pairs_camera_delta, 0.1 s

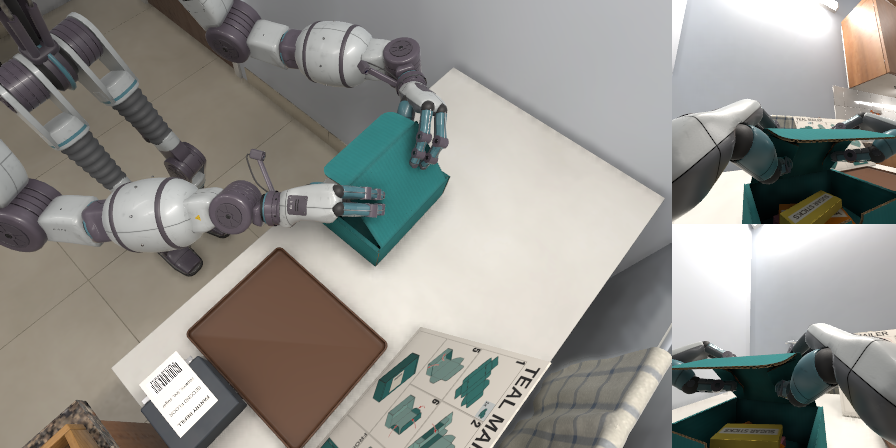R 67 -46 786, 88 -2 48, 48 11 -87, 4, tips 22 46 152, 30 70 154, 6 70 153. L 153 -128 829, -15 99 2, -49 -9 87, 5, tips 21 -46 152, 30 -71 154, 6 -71 153. Base. Camera 820, 0 -45 -89

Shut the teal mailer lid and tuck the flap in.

R: position x=+1 y=+1 z=+1 rotation rx=+0.0 ry=+0.0 rz=+0.2 grip=-4 thumb thumb_x=+2 thumb_y=+17 thumb_z=-6 index index_x=-1 index_y=-12 index_z=-4 middle middle_x=+0 middle_y=-10 middle_z=-5 | L: position x=-1 y=-4 z=+1 rotation rx=+1.2 ry=-1.4 rz=+0.2 grip=-1 thumb thumb_x=+0 thumb_y=+1 thumb_z=+0 index index_x=+0 index_y=-1 index_z=+0 middle middle_x=+0 middle_y=-1 middle_z=+0 | base forward=+0 left=+0 turn_left=+0.0
